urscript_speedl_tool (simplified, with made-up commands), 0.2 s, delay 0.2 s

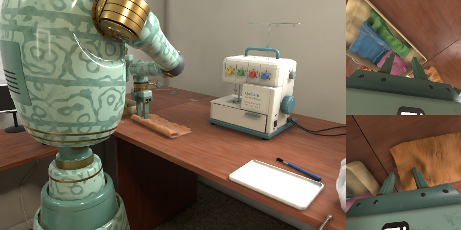R -137 401 1238, 3 100 -2, 61 -3 -79, 48. L -256 265 1418, -1 100 0, 97 1 -25, 46. Base. Camera 416, 0 31 95, 100 0 0

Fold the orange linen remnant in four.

right: speedl(in_tool([0.002, -0.001, 0.009, 0.00, 0.00, 0.00]), a=5)
right: rq_move(144)
left: speedl(in_tool([0.000, 0.000, 0.000, 0.00, 0.00, 0.00]), a=5)
left: rq_move(149)
set_base([0.000, 0.000, 0.00])
